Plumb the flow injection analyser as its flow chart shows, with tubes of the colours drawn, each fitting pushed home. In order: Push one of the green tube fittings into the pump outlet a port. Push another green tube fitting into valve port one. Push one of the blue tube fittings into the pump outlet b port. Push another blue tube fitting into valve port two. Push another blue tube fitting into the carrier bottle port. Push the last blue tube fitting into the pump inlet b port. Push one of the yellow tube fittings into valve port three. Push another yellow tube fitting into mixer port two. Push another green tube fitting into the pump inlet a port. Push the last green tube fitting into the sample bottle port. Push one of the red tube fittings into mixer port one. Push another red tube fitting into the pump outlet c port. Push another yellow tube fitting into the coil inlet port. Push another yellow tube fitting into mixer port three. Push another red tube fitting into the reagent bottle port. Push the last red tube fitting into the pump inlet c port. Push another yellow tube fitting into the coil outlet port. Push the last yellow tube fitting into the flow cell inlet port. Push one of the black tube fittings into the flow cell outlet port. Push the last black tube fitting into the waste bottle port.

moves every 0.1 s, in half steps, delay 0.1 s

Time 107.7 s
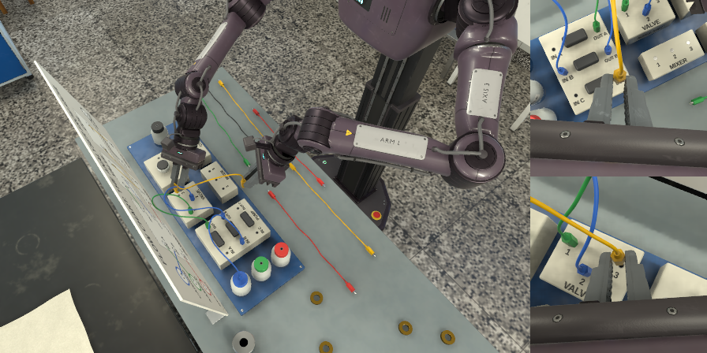C558 R442739386474578443409500541012e493667493 L493710374447584495490500599011e600647350

hold
R499506504
R497514505
R501520504
R503524504
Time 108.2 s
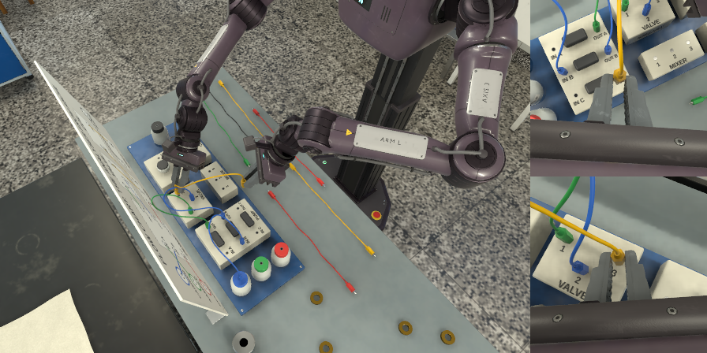C558 R441742386474578443409500541012e493668493 L493710374447584495490500599011e600647350

R503526506500500500500
R503530508
R503530508
hold
R503512506
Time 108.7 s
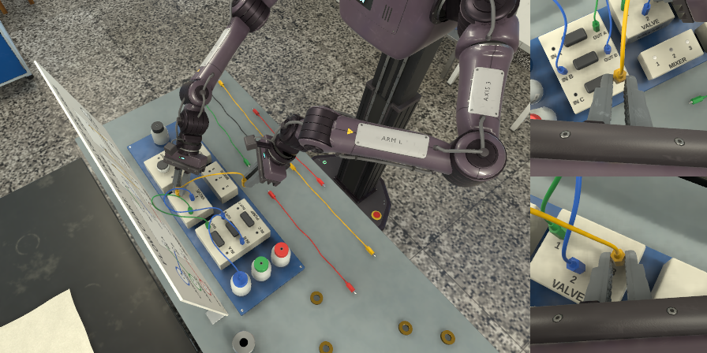C558 R442745386474576441409500540012e495668491 L493710374447584495490500599011e600647350

R501504504
R501502504
hold
hold
R503498504500500500500
